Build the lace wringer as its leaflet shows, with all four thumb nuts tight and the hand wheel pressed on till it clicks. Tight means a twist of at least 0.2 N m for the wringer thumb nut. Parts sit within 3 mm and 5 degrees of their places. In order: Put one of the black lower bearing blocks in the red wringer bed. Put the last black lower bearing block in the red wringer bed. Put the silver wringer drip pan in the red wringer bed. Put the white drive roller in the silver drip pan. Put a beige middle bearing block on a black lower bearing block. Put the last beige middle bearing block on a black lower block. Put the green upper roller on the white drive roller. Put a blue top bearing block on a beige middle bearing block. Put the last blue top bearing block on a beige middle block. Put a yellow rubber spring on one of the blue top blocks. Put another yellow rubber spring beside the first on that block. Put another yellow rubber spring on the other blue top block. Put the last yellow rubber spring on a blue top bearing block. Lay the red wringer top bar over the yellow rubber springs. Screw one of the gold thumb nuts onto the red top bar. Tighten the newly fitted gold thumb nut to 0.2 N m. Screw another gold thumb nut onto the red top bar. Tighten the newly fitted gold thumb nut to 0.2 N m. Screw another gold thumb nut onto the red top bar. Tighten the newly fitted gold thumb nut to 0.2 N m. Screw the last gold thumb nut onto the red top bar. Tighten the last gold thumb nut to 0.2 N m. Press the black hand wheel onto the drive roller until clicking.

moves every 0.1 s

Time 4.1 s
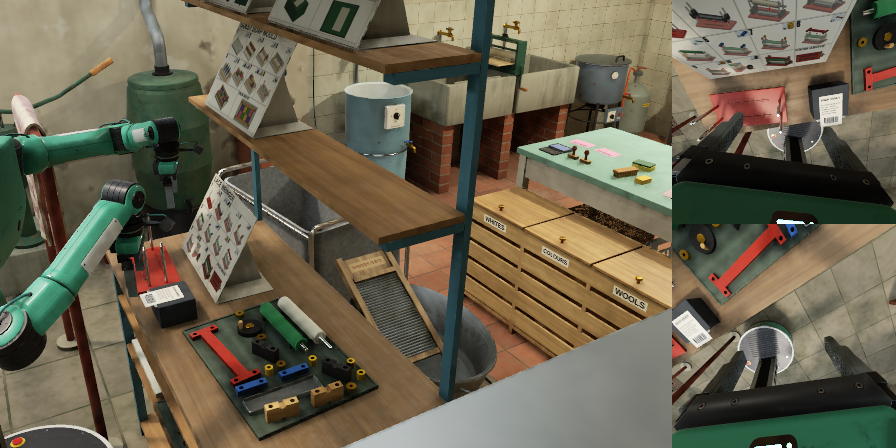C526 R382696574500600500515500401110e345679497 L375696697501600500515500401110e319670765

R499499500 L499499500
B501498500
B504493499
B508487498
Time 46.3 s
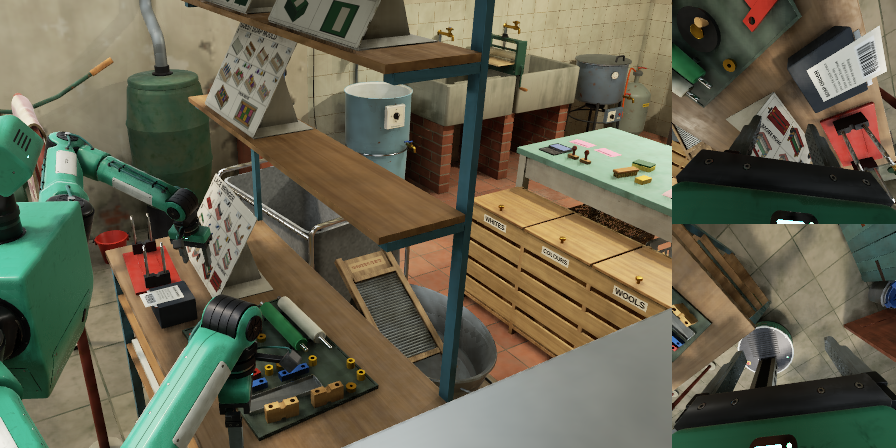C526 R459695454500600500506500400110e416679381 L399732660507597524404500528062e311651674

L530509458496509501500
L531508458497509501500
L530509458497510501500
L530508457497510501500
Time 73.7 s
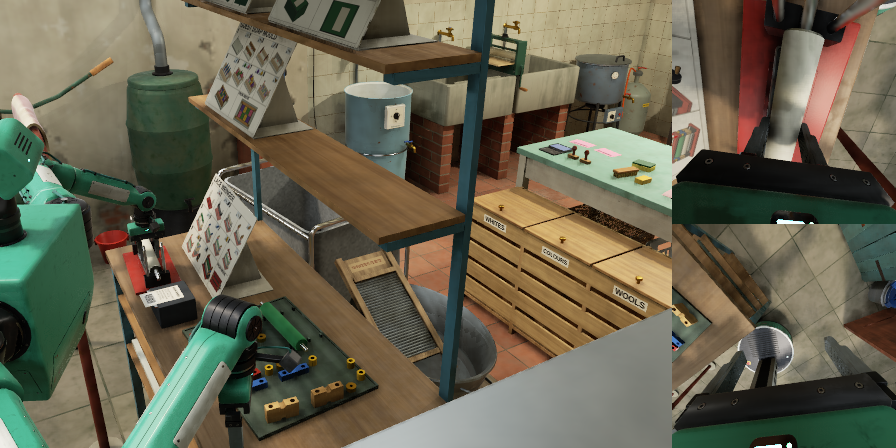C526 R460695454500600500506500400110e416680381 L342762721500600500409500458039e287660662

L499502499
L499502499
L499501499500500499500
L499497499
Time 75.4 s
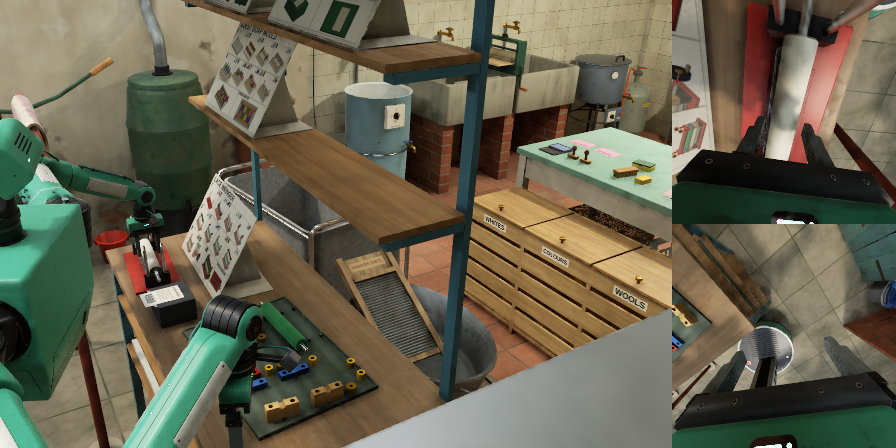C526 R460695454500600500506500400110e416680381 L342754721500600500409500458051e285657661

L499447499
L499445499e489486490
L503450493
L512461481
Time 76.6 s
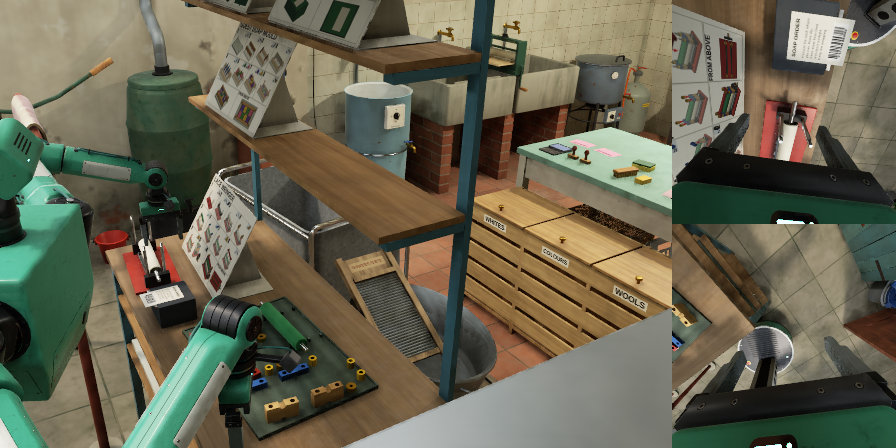C526 R459695454500600500506500400110e416680381 L368727684500600500409500458094e283646657

L529503455e520506515
L530504455e523508517
L530505455e528508519
L529505455500501500500e532508520
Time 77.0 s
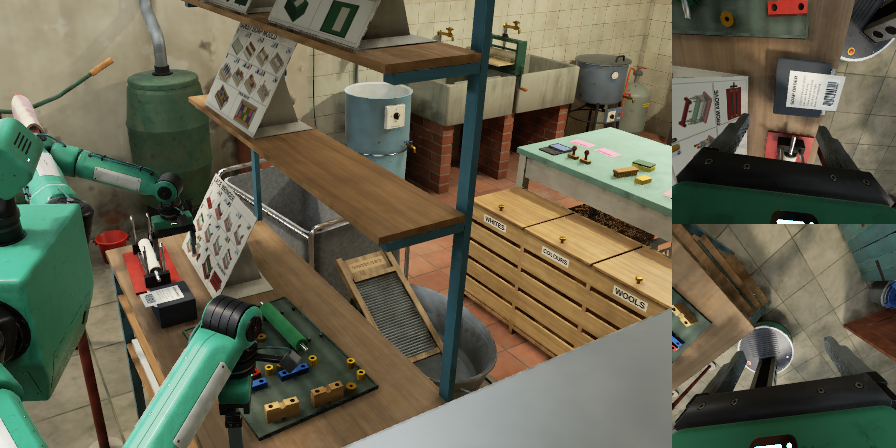C526 R460695454500600500506500400110e416680381 L382729664500600500409500459094e293649665

L529505456e537510520
L529506456e542514520
L529506455
L530506455
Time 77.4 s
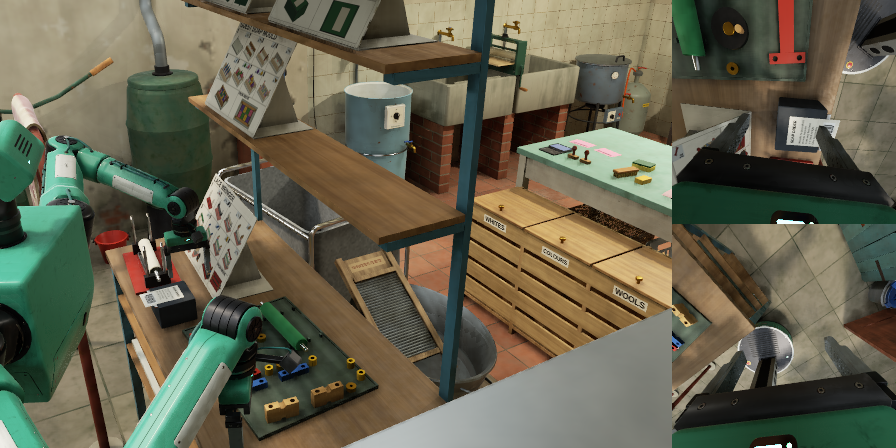C526 R460696454500600500506500400110e417681381 L396732645500600500408500460094e311654674

L529506456
L529506456500501499500
L529506455
L529506455
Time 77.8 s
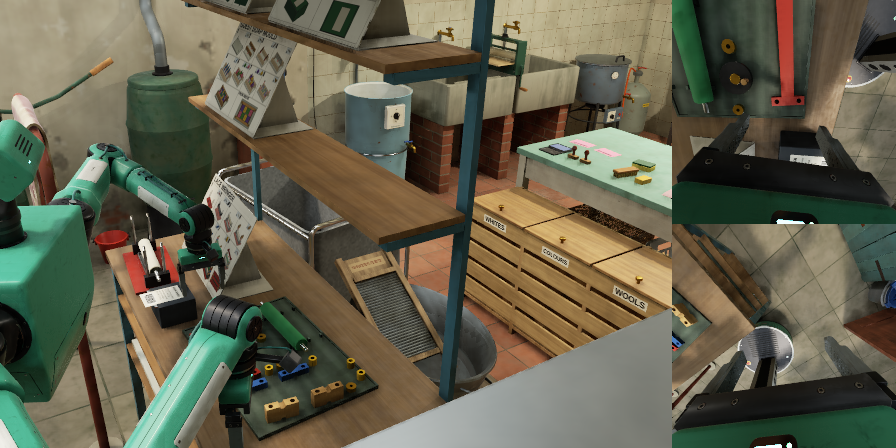C526 R460696454500600500506500400110e416681381 L410735625500600500408501460094e337662679

L530506456e568519498
L530506456500501500500
L530506456
L529507456
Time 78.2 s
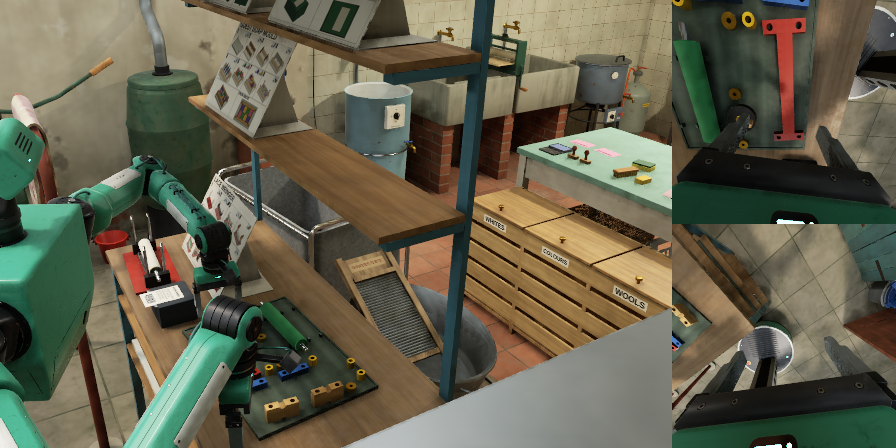C526 R460696454500600500506500400110e416680381 L424739606500600500408500461094e366671677

L529506456
L529506456e558515475
L529506456e555512472
L529506456
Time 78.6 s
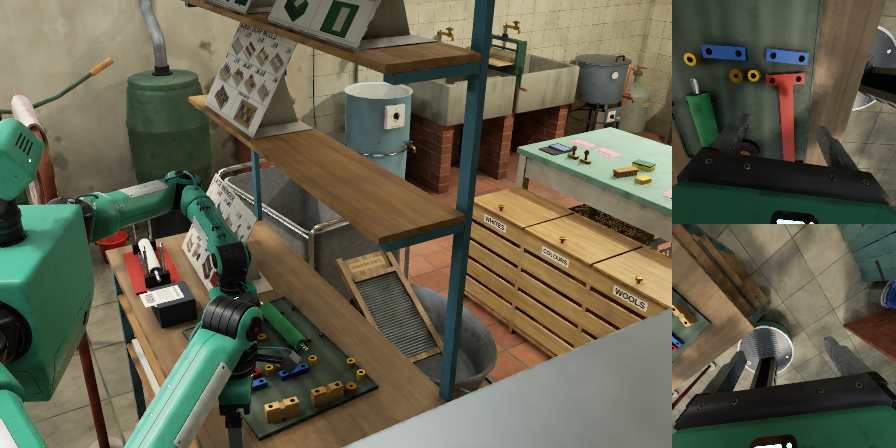C526 R460696454500600500506500400110e416680381 L438742586500600500408500461094e392678666

L529506456500501500500
L529506456
L530506456
L529506456499501499500
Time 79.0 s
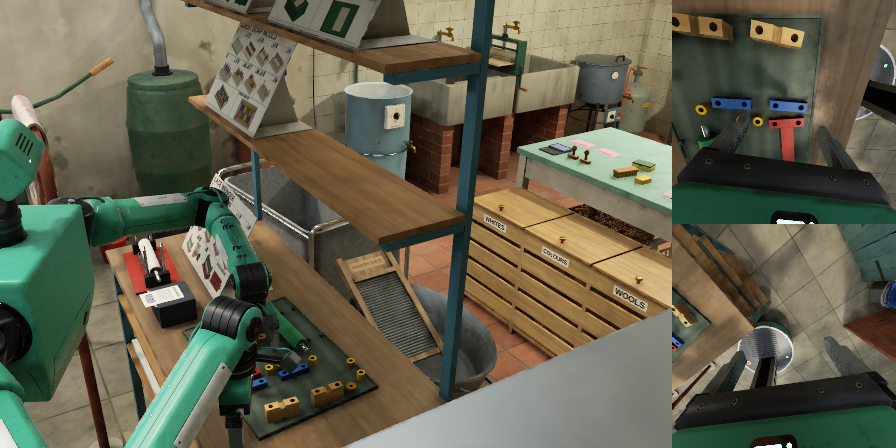C526 R460696454500600500506500400110e416680381 L452745566499600500408500462094e412683649

L529506457e534507459
L528506459e531504459
L524505465500500499500
L517503474
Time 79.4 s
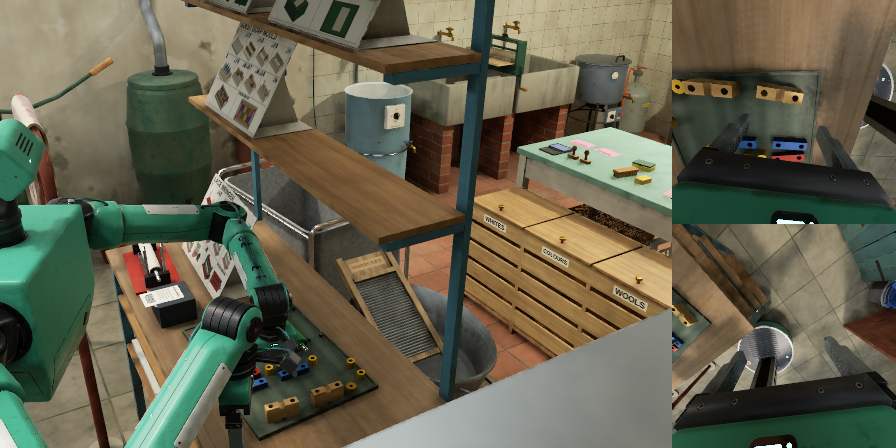C526 R460696454500600500506500400110e416680381 L465748548500600500407500463094e426686632

L510501485
L504500495
hold
hold
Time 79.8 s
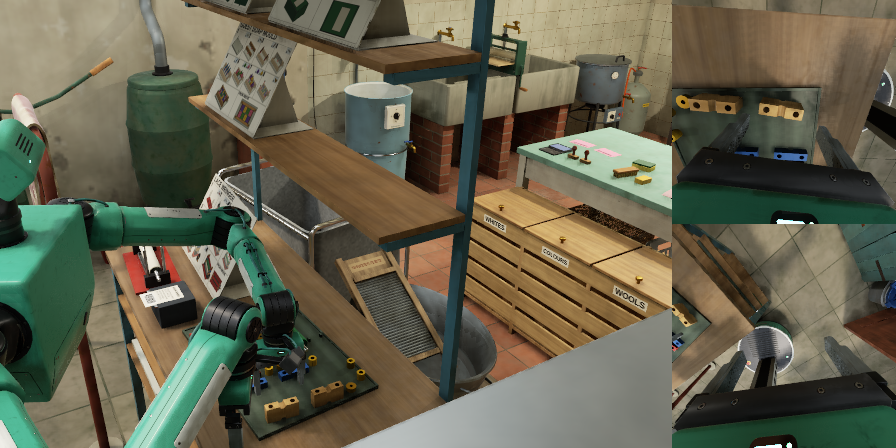C526 R459696454500600500506500400110e416680381 L468748544500600500407500463094e428686628

hold
hold
hold
L499500502
hold
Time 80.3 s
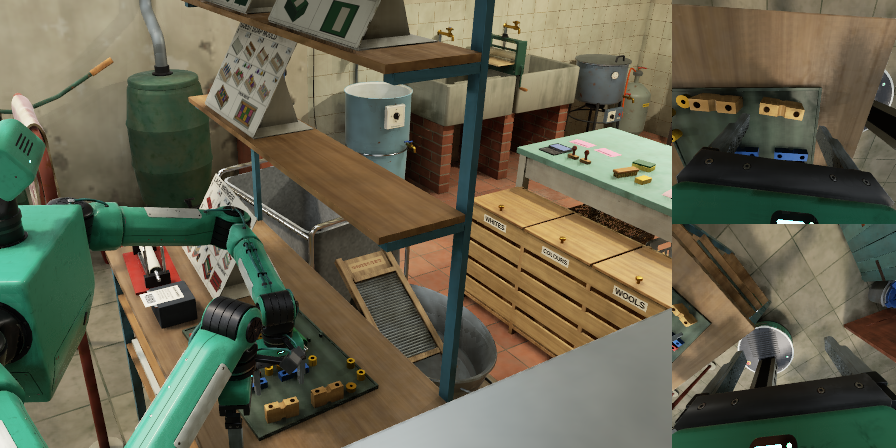C526 R460696454500600500506500400110e416680381 L468749544500600500407500463094e428687628

hold
hold
L499511501
L500523502
L501528502
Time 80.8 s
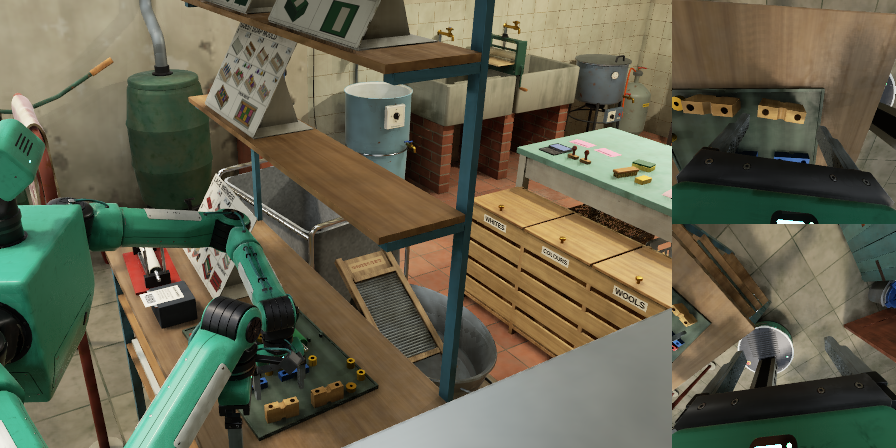C526 R459696454500600500506500400110e416680381 L468752545500600500407500463094e427689628

L501527501
L500521501
L499513501
L499505501
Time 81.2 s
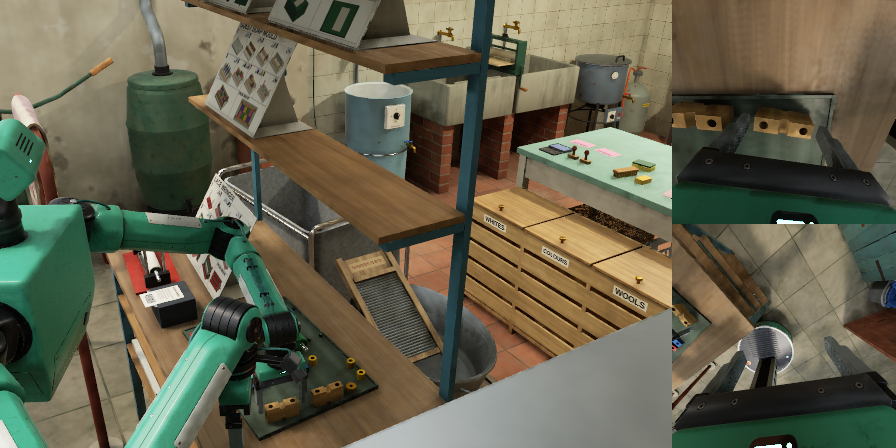C526 R460696454500600500506500400110e416680381 L468764545500600500407500463094e426694626

hold
hold
L499499501500500500460
L499499500500500500460
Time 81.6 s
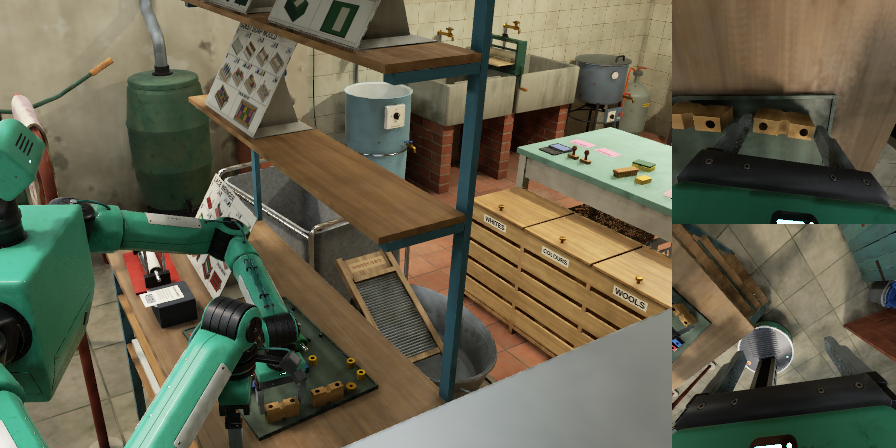C526 R460696454500600500506500400110e416680381 L468764545500600500407500463080e426694626

L499499500500500500460
L499499501500500500490
L499499501500500500490
L499499501500500500490
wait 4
L499490500
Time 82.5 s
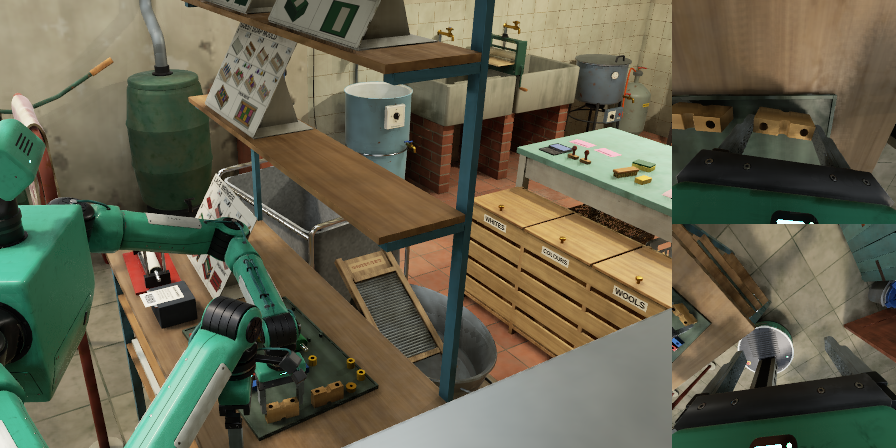C526 R460696454500600500506500400110e416680381 L468764545500600500407500463079e426694626

L499478501
L498465503e503481506
L494457507
L485462519
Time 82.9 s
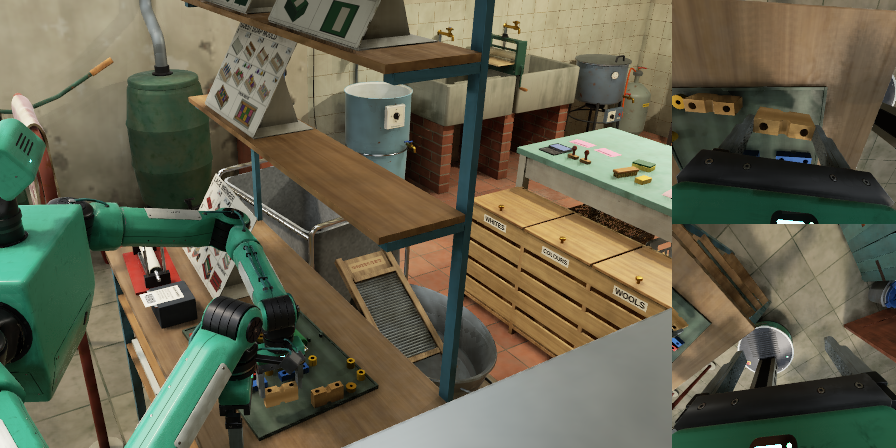C526 R460696454500600500506500400110e416680381 L468750546500600500407500463079e427687629

L474473533
L468483541
L467489544500499500500
L467491544
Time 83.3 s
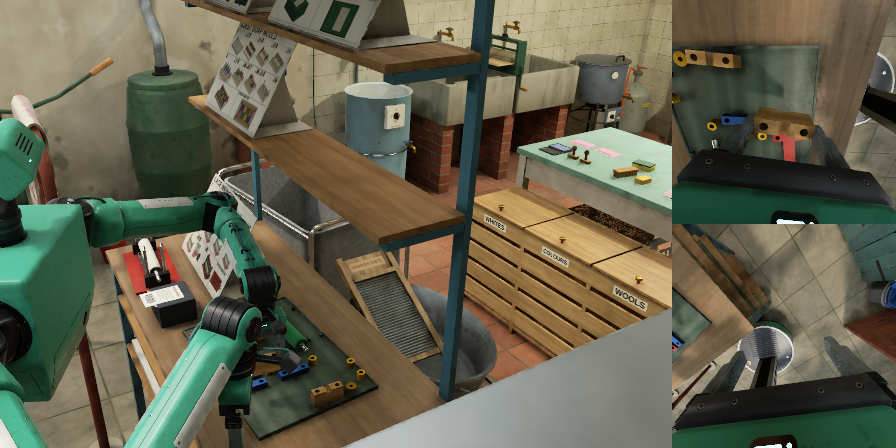C526 R459696454500600500506500400110e416680381 L455741562501600500407501462079e415682646

L466492543e462489539
L466492543500500501500e459487537
L467491543
L467491543500499501500
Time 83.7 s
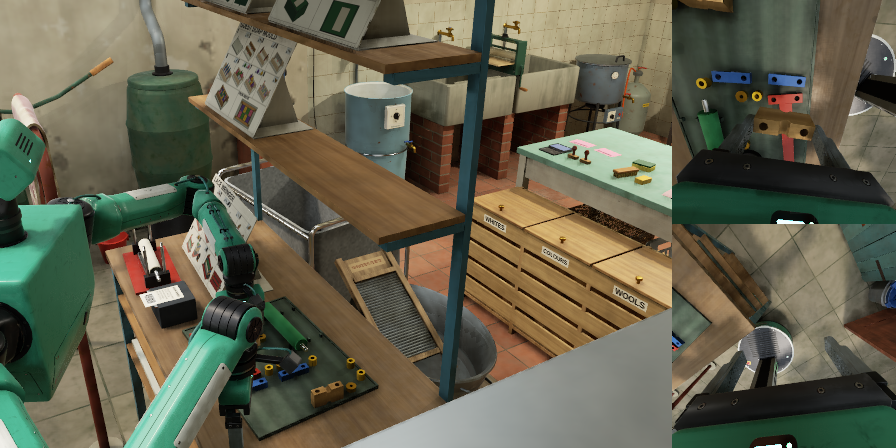C526 R460696454500600500506500400110e416680381 L441738581501600500408501462079e396677663

L466491543
L466491543
L467491542
L467491542
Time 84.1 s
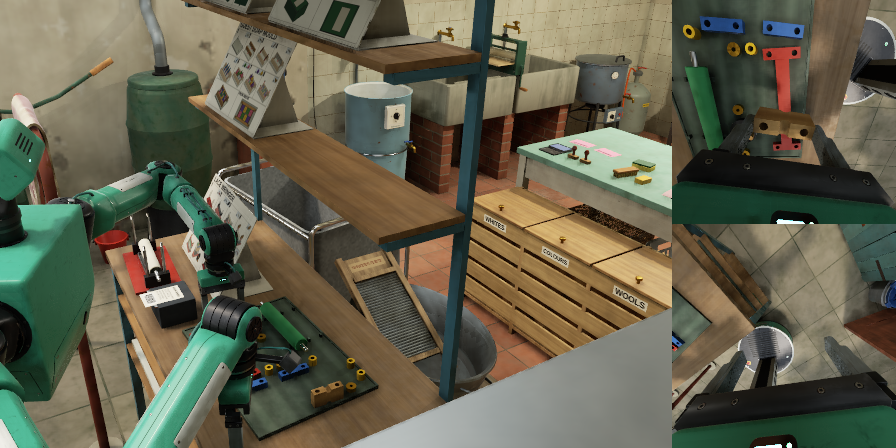C526 R459696454500600500506500400110e416680381 L426734600500600500408500461079e371671675

L467491542500499500500
L467491542
L467490542
L468490542
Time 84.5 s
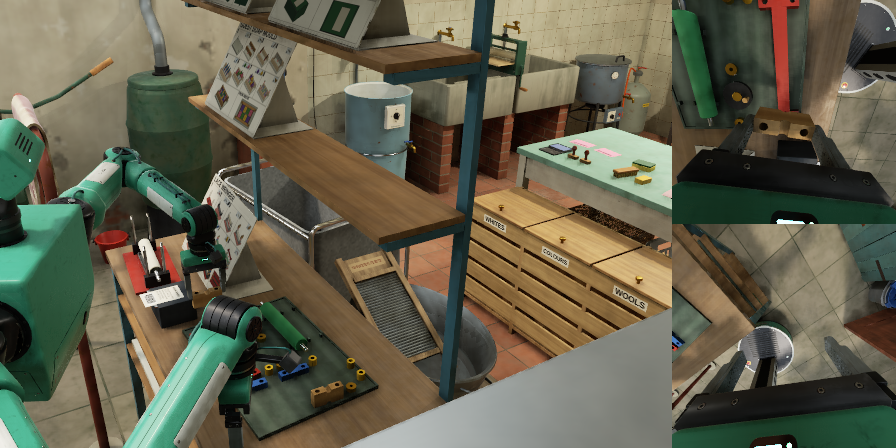C526 R459696454500600500506500400110e416680381 L411730620501600499408500460079e341662679

L468491542e437484493
L467491542
L467490542500499500500
L467490542
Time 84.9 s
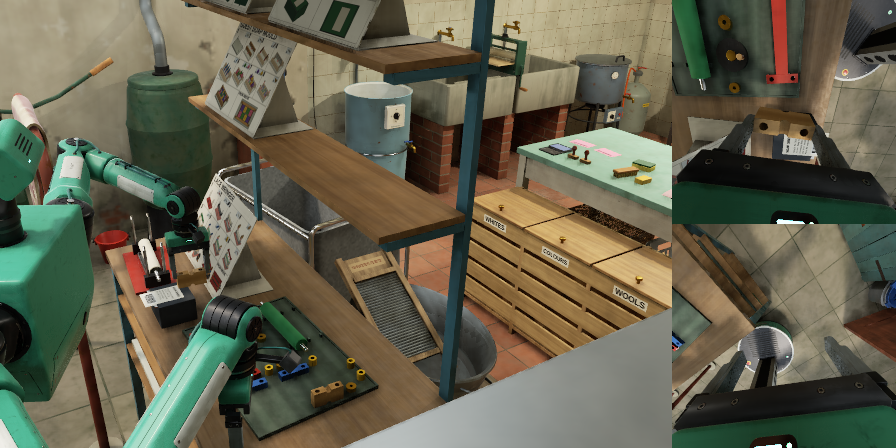C526 R459695454500600500506500400110e416680381 L397726639501600499408500460079e312655674

L468491542e451490479
L468492542e456493478
L467492542501499500500e462493477
L467493542e467493478
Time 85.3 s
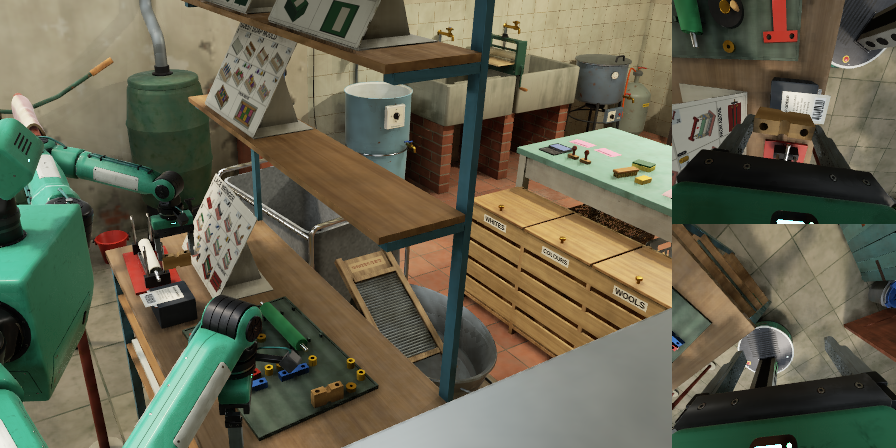C526 R459695454500600500506500400110e416680381 L382723658501600499409500459079e291650663

L467494542e472493479
L467496543e477494481
L467498543500499500500e479499483
L468500541
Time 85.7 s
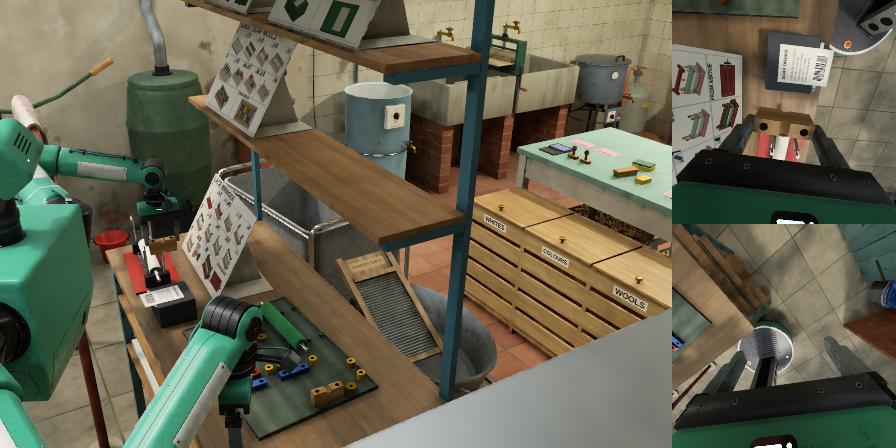C526 R459696454500600500506500400110e416680381 L367721677501600499409500459079e279648654

L470501538
L477501529
L485500519
L492499509
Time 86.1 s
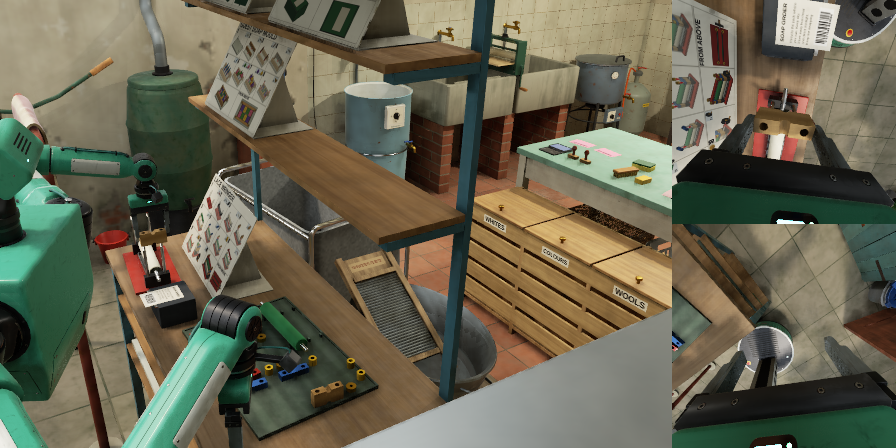C526 R459695454500600500506500400110e416680381 L357722690500600499409500458079e275647651

L497499502
hold
L499499499
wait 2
L499499498
hold
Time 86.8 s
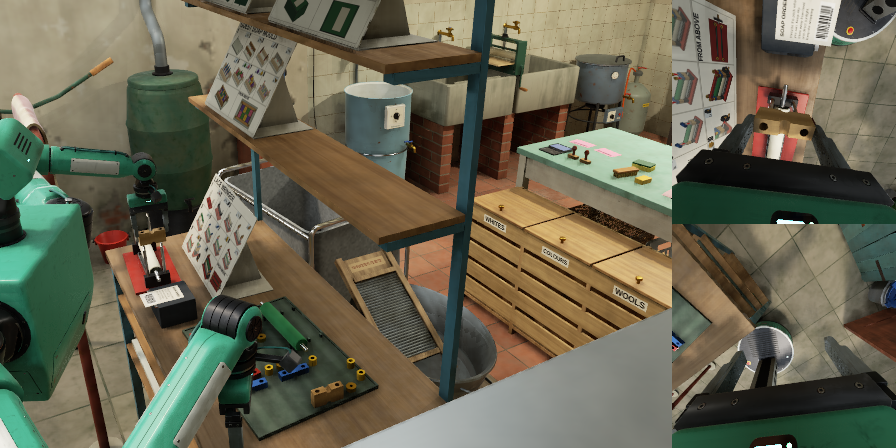C526 R459696454500600500506500400110e416680381 L356722691500600499409500458079e275647651

L499498498
hold
hold
hold
L499500500
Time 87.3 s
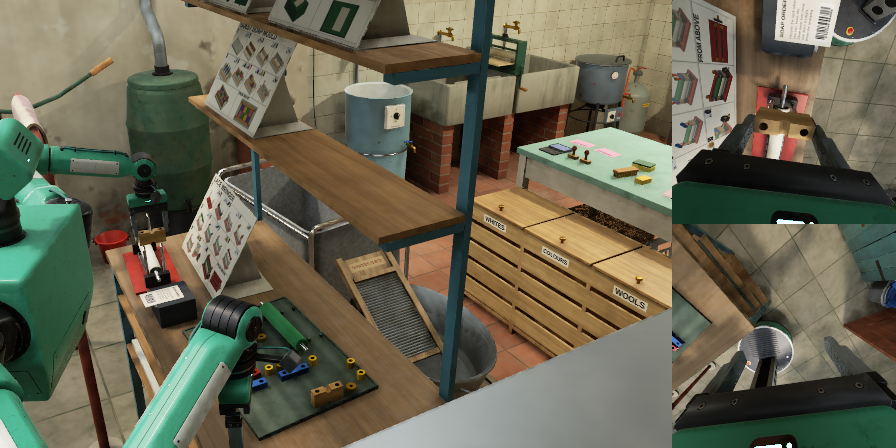C526 R459696454500600500506500400110e416680381 L356722691500600499409500458079e275647651

L498501502
L497502503
L497502504501499500500e500505501
L497501504
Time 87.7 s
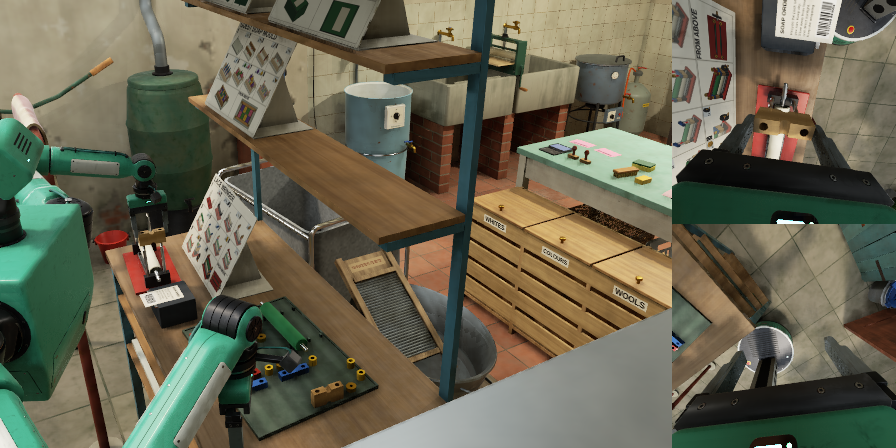C526 R460695454500600500506500400110e416680381 L356723692500600500409500458079e275648651

L497501503
L497502503
L498503502
L499503501
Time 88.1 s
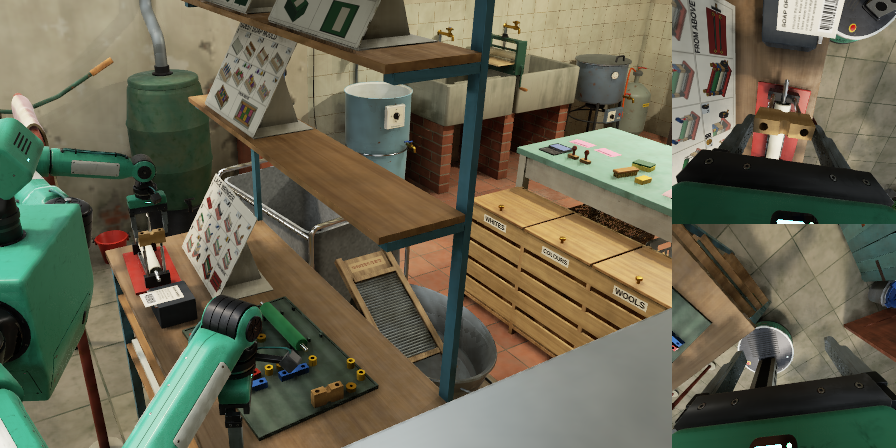C526 R459696454500600500506500400110e416680381 L355725694500600500409500458079e275649651

L499504500
L499504499
L499504499
L499504499
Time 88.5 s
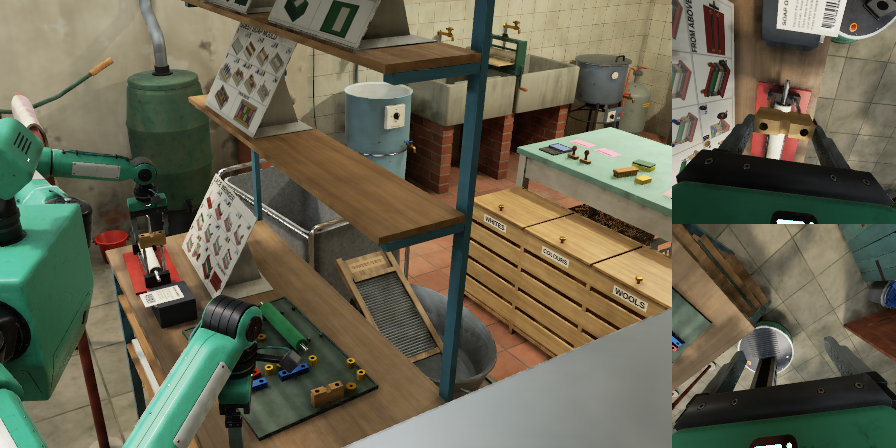C526 R459696454500600500506500400110e416680381 L355727694500600500409500458079e276649652

L499504499
hold
hold
L499501499
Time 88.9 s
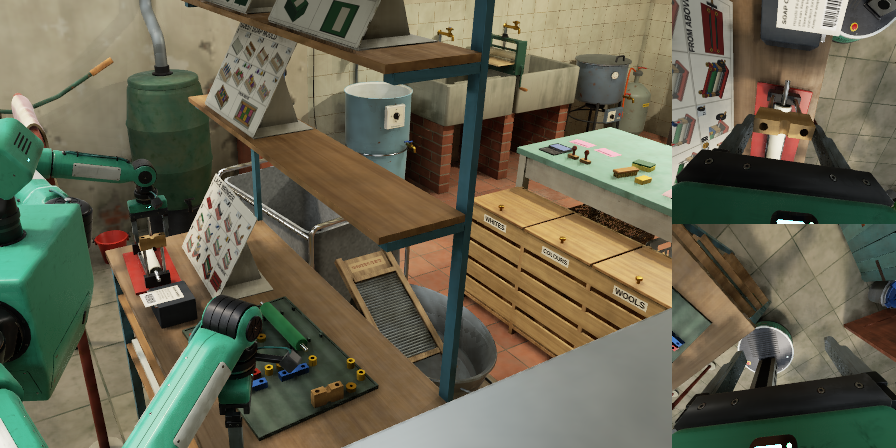C526 R460696454500600500506500400110e416680381 L355728694500600500409500458079e276649652

L499512499
L499524499
L500534499e506511507
L499539499
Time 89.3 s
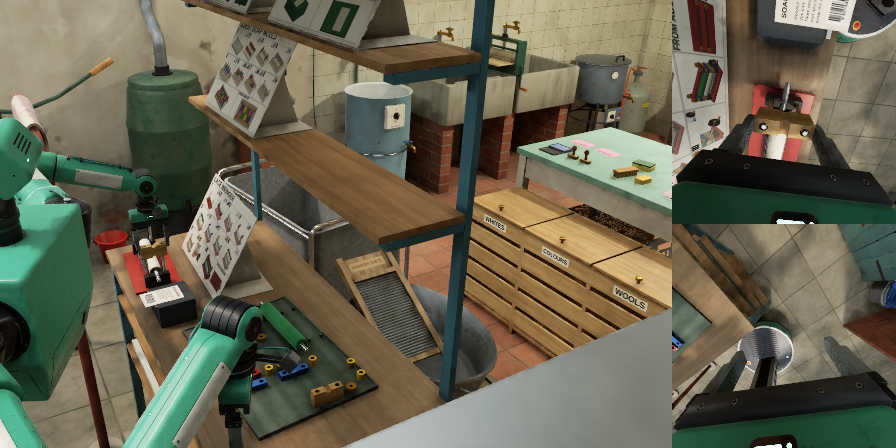C526 R459696454500600500506500400110e416680381 L355739694500600500409500458079e278652654

L499535499
L499527499
L499517498
L499510498
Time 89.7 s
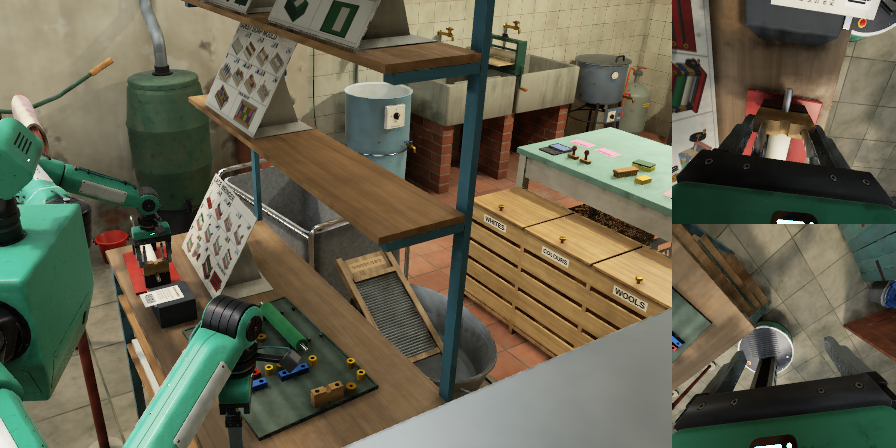C526 R460695454500600500506500400110e416680381 L355752694500600500409500458079e281654657

L499504499
hold
hold
L499499500500500500500
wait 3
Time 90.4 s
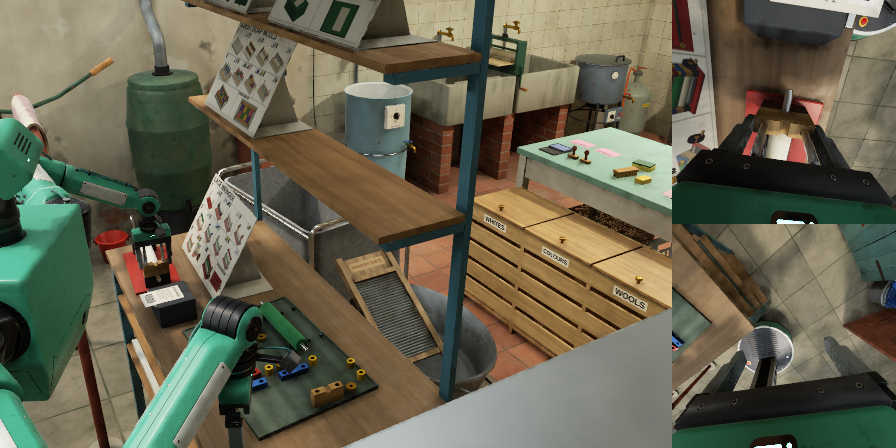C526 R459696454500600500506500400110e416680381 L355752694500600501409500458079e281654657

L499499499500500500514
L499499499500500500512
hold
hold
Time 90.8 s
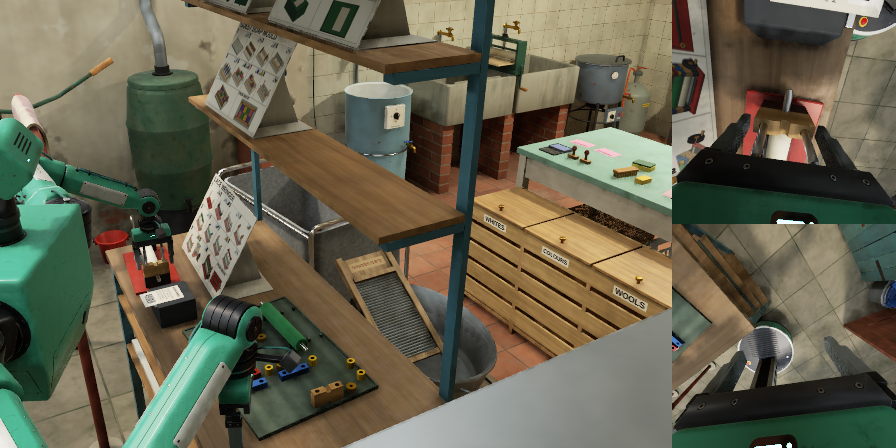C526 R460696454500600500506500400110e416680381 L355753694500600500409500458091e281654657

hold
L499490499
L499477499499500500500
L499463499
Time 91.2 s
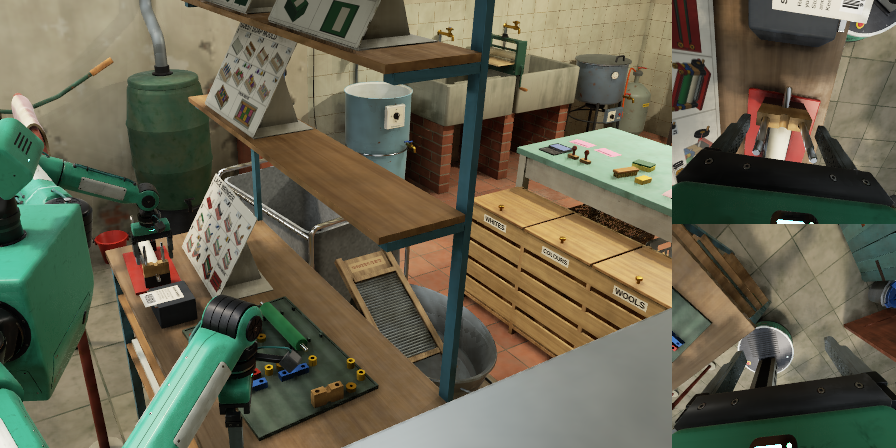C526 R460695454500600500506500400110e416680381 L355746694500600500409500458091e280653656

L500453498e488491489
L506453493
L513458486
L523476476
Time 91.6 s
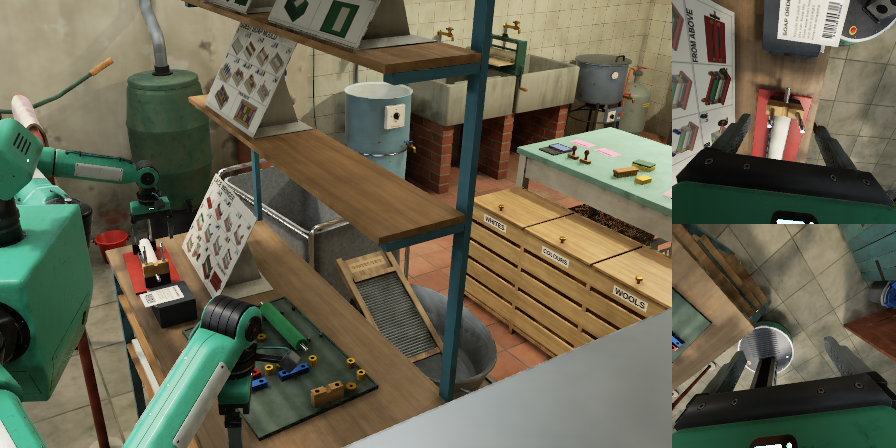C526 R459695454500600500506500400110e416680381 L359727690500600500409500458091e277648653

L532494467500499500503e515502513
L537503463e521505518
L537505463e525505520
L536505463e528506521
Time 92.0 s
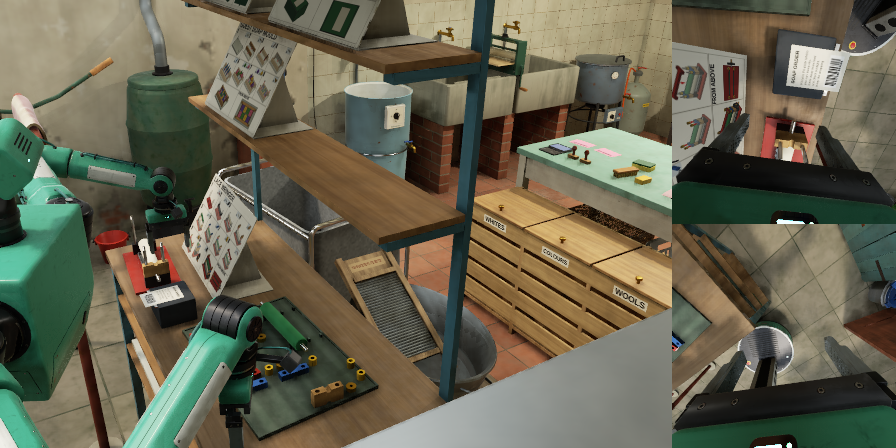C526 R460696454500600500506500400110e416680381 L376728674500600500410500457094e286649660

L536505463e533507522
L535505463e537508522
L536505463e540509522
L536506463e544510521
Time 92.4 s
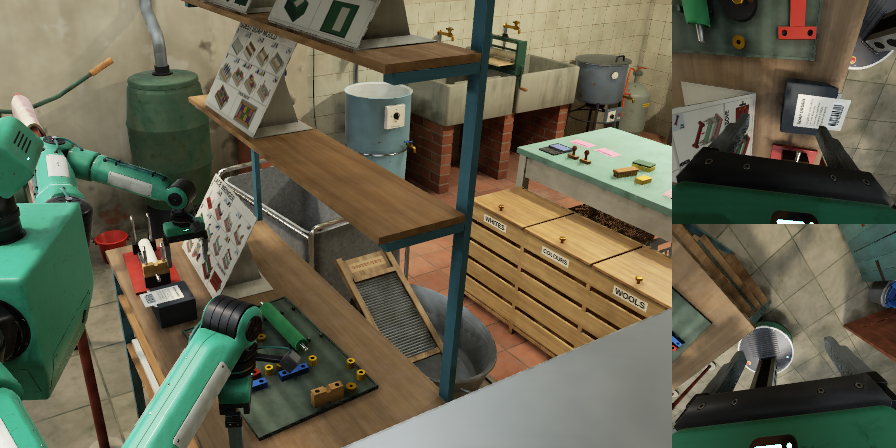C526 R460695454500600500506500400110e416680381 L393731658500600500410500457094e301653670

L536506462e548514519
Re500499499 L536505463
L535505464
L535505463
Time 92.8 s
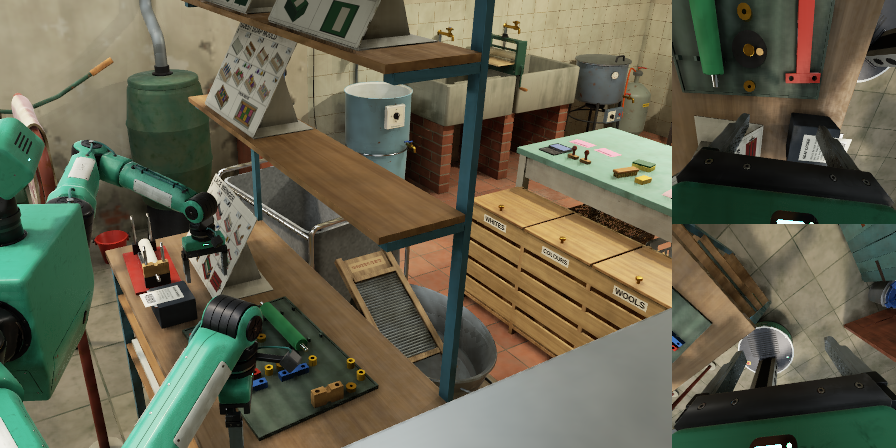C526 R460695454500600500506500400110e416679381 L409734642500600500410500457094e323658677

L536506463
L536506463
L536506464
L536505463
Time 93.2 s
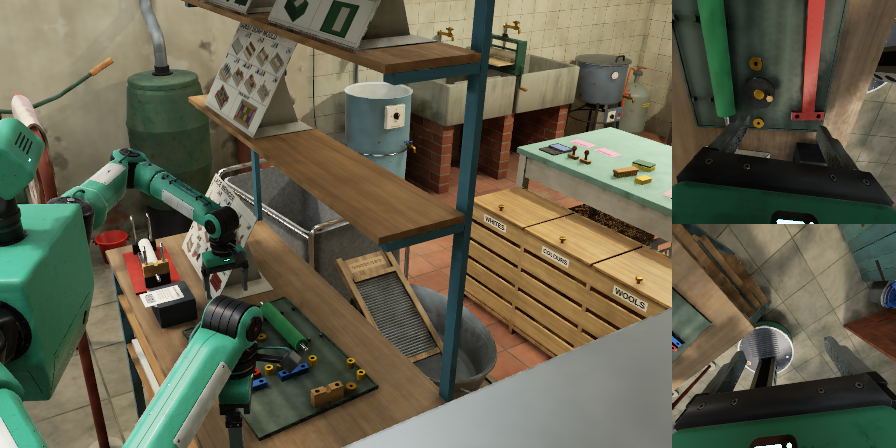C526 R460696454500600500506500400110e416679381 L426737626500600500410500457094e349665679

L536505463
L535505463e559511487
L535506464500499500500
L536505464
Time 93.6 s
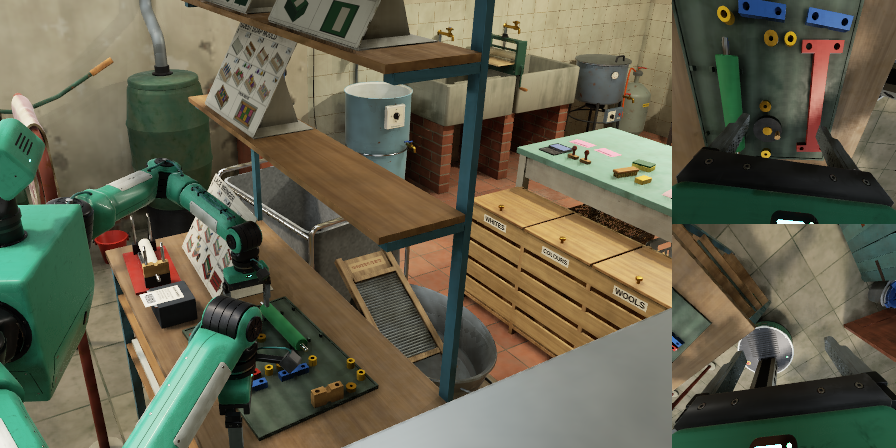C526 R460696454500600500506500400110e416680381 L443740610499600500410499456094e374670674

L536506463
L536505463
L536505464
L536505464
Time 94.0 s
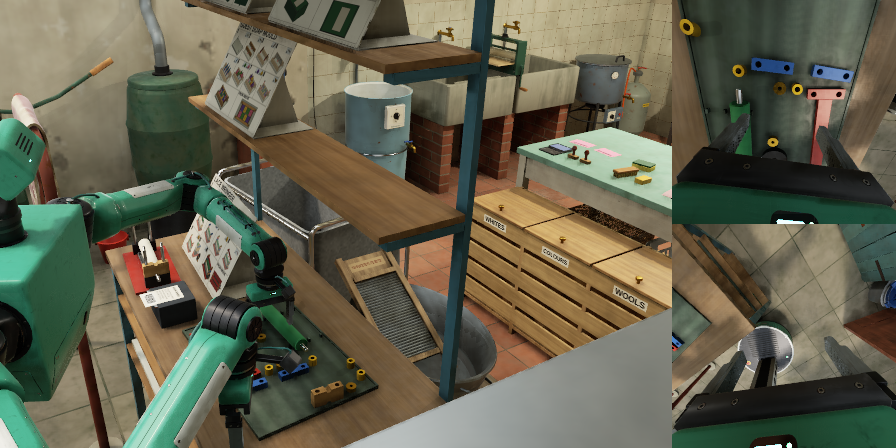C526 R460696454500600500506500400110e416679381 L460743593499600499410499456094e396675664

L536505464
L536506464e540506466
L536506464e538504464
L536505464
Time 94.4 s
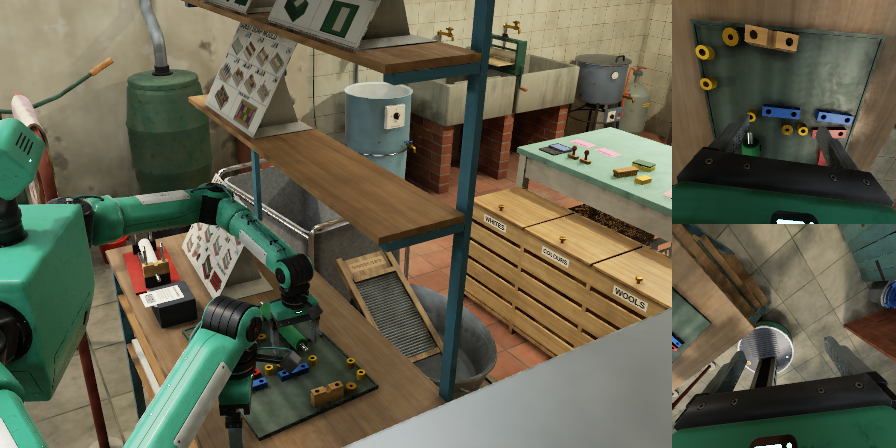C526 R460696454500600500506500400110e416679381 L477746577499600499410499456094e414678649

L536505464
L534505465
L532505467
L526504474
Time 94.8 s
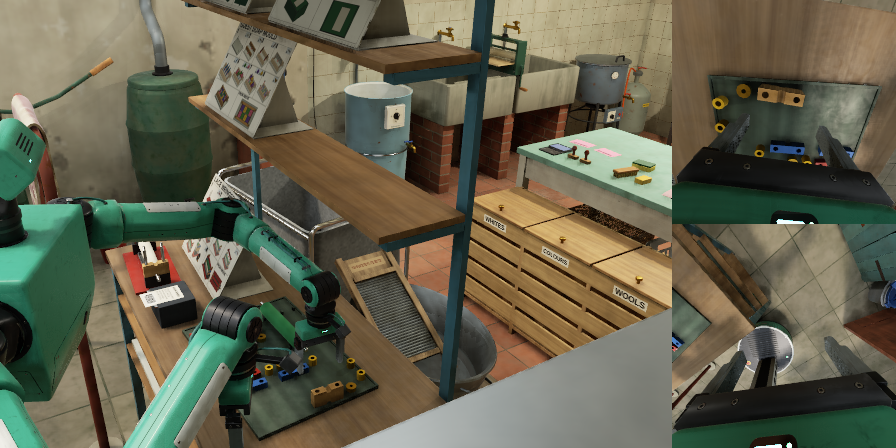C526 R460696454500600500506500400110e416679381 L492748562499600499410499456094e428682631

L518502483
L509501492
hold
L499499502500499499500
